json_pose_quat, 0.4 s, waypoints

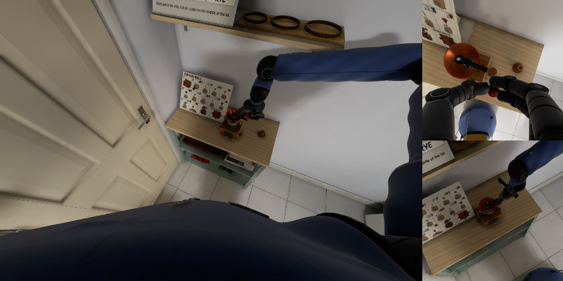R 730 -152 261, 28 -3 -96, -3 -100 3, 6, tips 0 -17 158, 15 3 158, -15 19 161. Base. Camera 125 1 930, 51 7 -86, 13 -99 0
{"arm": {"position": [0.730, -0.152, 0.261], "rotation": [0.015, 0.990, -0.011, 0.141], "gripper": 0.006, "thumb": [0.000, -0.017, 0.158], "index": [0.015, 0.003, 0.158], "middle": [-0.015, 0.019, 0.161]}, "base": [0.000, 0.000, 0.000]}

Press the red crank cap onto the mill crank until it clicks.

{"arm": {"position": [0.772, -0.090, 0.247], "rotation": [0.062, 0.989, 0.088, 0.101], "gripper": 0.000, "thumb": [0.000, -0.012, 0.155], "middle": [-0.015, 0.011, 0.158]}, "base": [0.000, 0.000, -0.001]}
